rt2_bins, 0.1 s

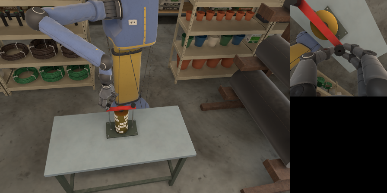R 668 -406 323, -1 0 -100, 56 -83 0, 22, tips 0 -23 175, 15 23 178, -15 21 178. Base. Camera 1536 -563 1345, -61 31 -73, 37 93 8

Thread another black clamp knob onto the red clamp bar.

0 128 128 127 128 128 128 243 128 128 128 128 128 128 128 128 128 128 128 128
